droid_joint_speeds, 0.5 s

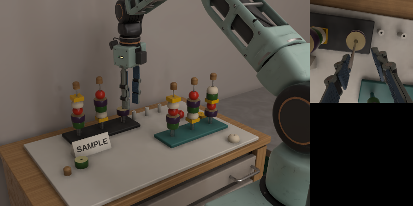R joints 2 52 1 62 0 65 -28, 673 -16 110, 2 0 -100, 45 -89 1, 43. Torso joints 434. Base. Camera -242 476 517, 78 -50 -37, -54 -84 0

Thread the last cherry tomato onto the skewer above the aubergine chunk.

[0.09, -0.30, -0.15, 0.56, 0.12, -0.34, 0.40, 0.69, 0.000, 0.000, 0.000, 0.000]
